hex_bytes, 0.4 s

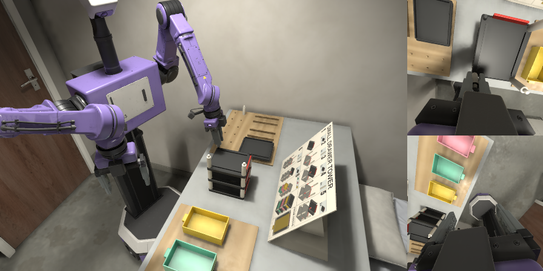R -244 494 432, 0 100 0, -97 0 -24, 94. L 21 627 764, 15 99 -6, -37 0 -93, 16. Base. Camera 821, -4 62 79, 100 7 0

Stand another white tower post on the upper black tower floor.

8008008008008008000007EB803875800800800FFF800800800
